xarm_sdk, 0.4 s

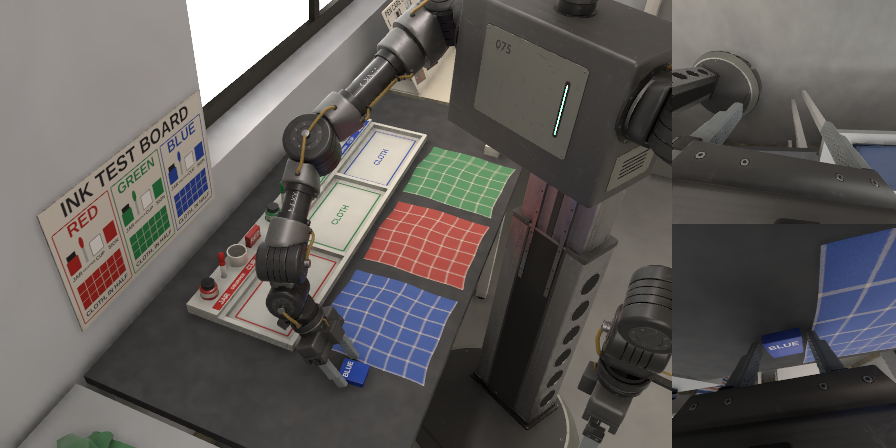R 481 -27 18, -33 47 -82, -82 -58 0, 64. L 328 401 222, 0 0 -100, 94 33 0, 110. Base. Camera 955 609 1075, -44 -62 -65, -82 57 0
right.set_servo_cartesian([481.4, -26.6, 17.9, -180.0, 35.1, -54.9])
right.set_gripper_position(491)
left.set_servo_cartesian([328.0, 401.0, 221.9, 180.0, 0.2, 109.4])
left.set_gripper_position(850)
base.move(0.0, 0.0, 0.0)

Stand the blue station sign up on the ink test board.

right.set_servo_cartesian([481.3, -26.8, 17.9, -180.0, 35.1, -54.9])
right.set_gripper_position(422)
left.set_servo_cartesian([327.9, 400.7, 222.0, 180.0, 0.2, 109.4])
